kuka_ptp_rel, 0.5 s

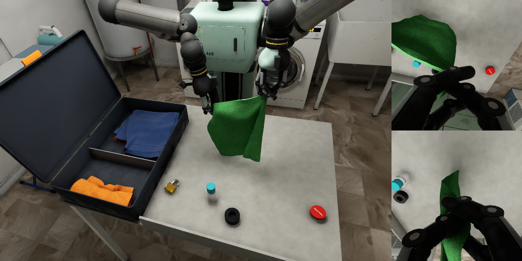R joints 125 20 -100 117 -62 21 14, 434 37 255, 9 25 -96, -100 2 -9, 0, tips 0 -2 144, 23 -9 140, 0 13 149, -23 -12 140. L joints 158 45 -122 123 -79 36 82, 442 240 365, 22 1 -98, -20 98 -4, 0, tips 0 -6 141, 23 12 140, 0 -18 150, -23 12 140. Torso joints 685. Base. Camera 1106 271 853, -65 -30 -70, -32 94 -10

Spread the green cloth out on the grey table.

R: PTP_REL {A1 3.97, A2 -4.75, A3 0.09, A4 -3.42, A5 -4.90, A6 4.31, A7 -0.48}
L: PTP_REL {A1 -3.03, A2 2.76, A3 0.16, A4 1.47, A5 -1.05, A6 -2.16, A7 18.95}
